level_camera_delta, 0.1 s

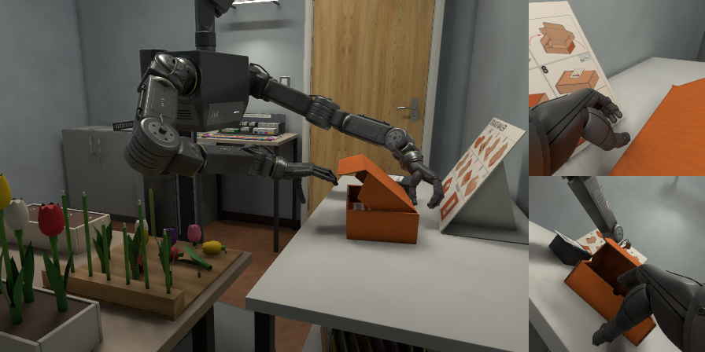R 147 279 1018, 57 82 5, 82 -57 -3, 81, tips 13 -10 103, 17 89 104, 3 89 105, -10 90 102, -24 88 86. L 415 297 968, -26 87 -43, -78 7 62, 25, tips 13 -20 104, 18 -58 105, 4 -58 105, -10 -59 102, -24 -60 92. Base. Camera 413, 0 23 97, 100 0 0

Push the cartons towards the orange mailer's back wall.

R537511491500503498500i500500500m501499500l500500500 L500500500500500500499t500501500i500500500m500500500r500500500l500500500 B500500500
